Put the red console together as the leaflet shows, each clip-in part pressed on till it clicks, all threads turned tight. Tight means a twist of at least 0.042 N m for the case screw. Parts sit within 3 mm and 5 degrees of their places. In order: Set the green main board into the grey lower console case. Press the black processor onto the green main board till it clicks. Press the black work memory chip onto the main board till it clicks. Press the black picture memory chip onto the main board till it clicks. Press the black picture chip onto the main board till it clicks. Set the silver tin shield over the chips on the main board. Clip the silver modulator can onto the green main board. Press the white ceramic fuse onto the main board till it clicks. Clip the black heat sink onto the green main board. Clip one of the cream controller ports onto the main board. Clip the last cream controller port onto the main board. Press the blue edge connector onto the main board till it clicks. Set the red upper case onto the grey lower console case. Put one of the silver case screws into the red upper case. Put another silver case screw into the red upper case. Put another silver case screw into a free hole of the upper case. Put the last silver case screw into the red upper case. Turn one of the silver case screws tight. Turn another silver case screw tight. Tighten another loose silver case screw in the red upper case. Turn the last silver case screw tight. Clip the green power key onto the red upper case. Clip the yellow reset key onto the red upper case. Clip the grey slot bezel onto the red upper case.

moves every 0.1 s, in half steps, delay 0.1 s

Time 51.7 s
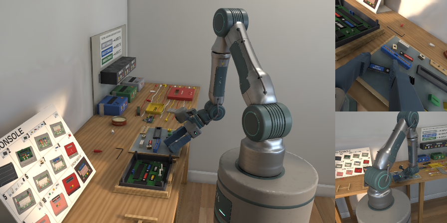C520 R503657577420559486477492597050e562524570

R495452478500476500500
R493460472500468500500
R492470470499462502500
R493478468499462502500
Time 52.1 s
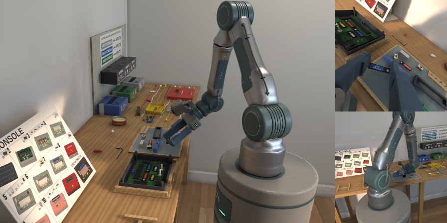C520 R502648573425559471459491591050e563519564

R494486466499462502500
R495488467500462500500
R495492467500462500500
R495492467500462500500
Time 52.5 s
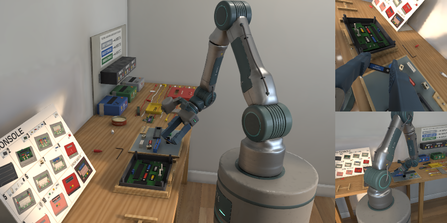C520 R500645566435559451435491576050e559520563

R495494469499462502500
R496496470499462502500
R496498470500462500500
R496498470500462500500
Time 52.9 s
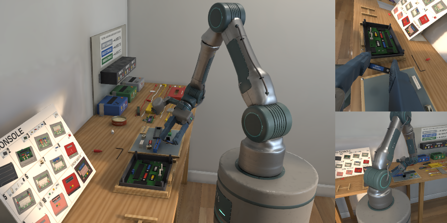C520 R499645559451559435417491555050e553523563

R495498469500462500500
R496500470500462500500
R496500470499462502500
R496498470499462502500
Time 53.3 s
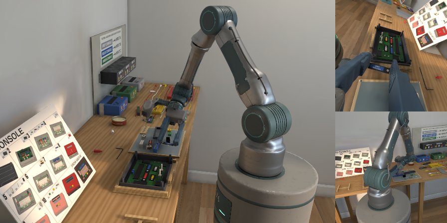C520 R498645553472559424405492529050e545526562

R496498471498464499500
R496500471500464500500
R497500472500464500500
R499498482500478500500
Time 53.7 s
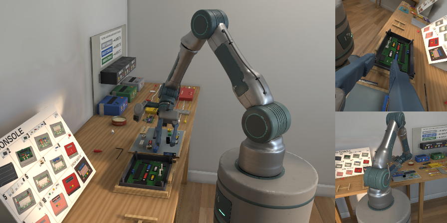C520 R497645547493559419400491502040e537529560

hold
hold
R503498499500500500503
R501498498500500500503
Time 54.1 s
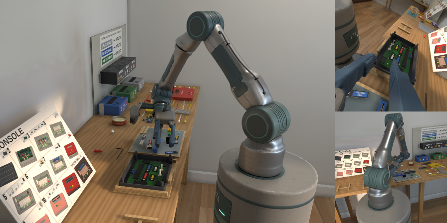C520 R497645546498559419400492496040e536529559

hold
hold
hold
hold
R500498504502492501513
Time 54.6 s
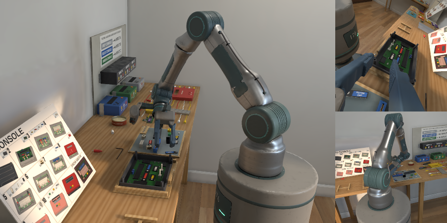C520 R496646546499559419400492496043e536529559

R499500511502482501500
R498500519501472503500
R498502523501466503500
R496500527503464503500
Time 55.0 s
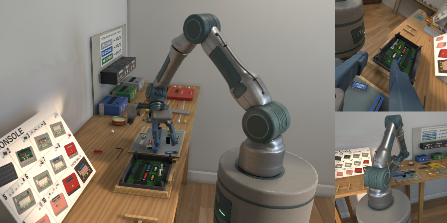C520 R496646549512560421403490478056e532533560

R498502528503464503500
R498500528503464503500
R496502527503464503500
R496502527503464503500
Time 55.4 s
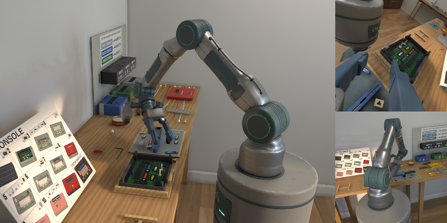C520 R494647556531562428413489453056e526538559

R498502528502464501500
R498500528502464501500
R496502527503462503500
R495502529503462503500
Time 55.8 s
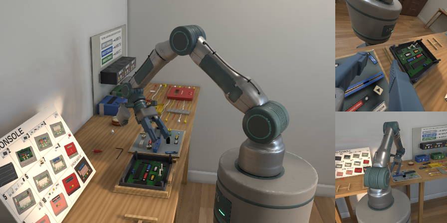C520 R493648562548563439428488431056e520543558

R495500529503464503500
R495500531503464503500
R495502529503462503500
R495502529503462503500
